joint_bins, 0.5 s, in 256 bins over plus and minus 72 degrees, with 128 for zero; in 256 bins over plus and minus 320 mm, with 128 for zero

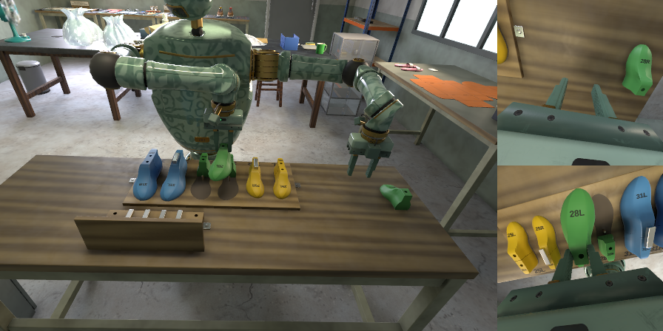R joints 114 -5 -94 95 -113 103 -113, 394 105 154, 0 0 -100, 0 -100 0, 28. L joints 115 84 -103 94 125 -106 38, 459 525 122, 0 -1 -100, 11 99 -1, 46. Torso joints 209. Base. Camera 1116 157 590, -82 3 -57, 1 100 5

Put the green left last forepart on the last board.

120 122 121 123 124 120 124 42 118 112 123 61 133 141 70 106 128 128 128 128
